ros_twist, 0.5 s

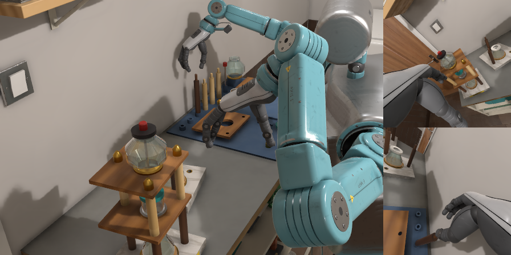R 569 -519 227, 0 2 -100, 87 49 1, 36, tips 15 22 124, 24 73 126, 6 72 125. L 341 269 401, 0 0 -100, -100 0 0, 96, tips 15 12 123, 21 -106 124, 4 -106 125. Base. Camera 280 1045 878, 17 -85 -50, -98 -17 -6

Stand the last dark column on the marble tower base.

right_twist: {linear: {x: 0.001, y: -0.034, z: -0.035}, angular: {x: -0.01, y: 0.00, z: 0.00}}
right_gripper: {position: 0.036}
right_thumb: {thumb_x: 0.000, thumb_y: 0.000, thumb_z: 0.000}
right_index: {index_x: 0.000, index_y: 0.000, index_z: 0.000}
right_middle: {middle_x: 0.000, middle_y: 0.000, middle_z: 0.000}
left_twist: {linear: {x: 0.000, y: 0.000, z: 0.000}, angular: {x: 0.00, y: 0.00, z: 0.00}}
left_gripper: {position: 0.096}
left_thumb: {thumb_x: 0.000, thumb_y: 0.000, thumb_z: 0.000}
left_index: {index_x: 0.000, index_y: 0.000, index_z: 0.000}
left_middle: {middle_x: 0.000, middle_y: 0.000, middle_z: 0.000}
cmd_vel: {linear: {x: 0.000, y: 0.000}, angular: {z: 0.000}}
